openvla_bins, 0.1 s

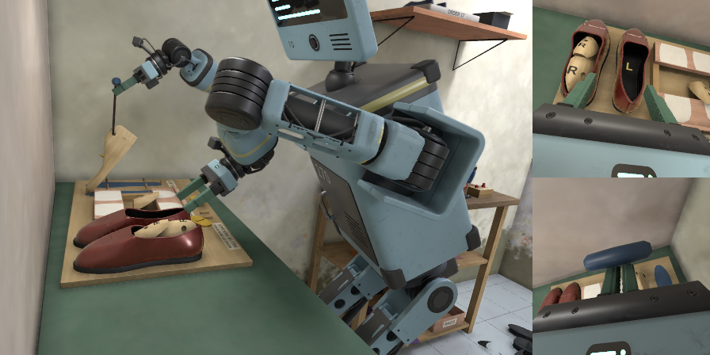R -433 -252 1089, -78 59 -19, -38 -21 90, 5. L -191 55 888, -79 59 -17, -39 -28 88, 77. Base. Camera 423, 11 -96 -26

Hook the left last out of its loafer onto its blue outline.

136 133 133 128 128 128 0 124 131 110 136 135 109 123 128 128 128
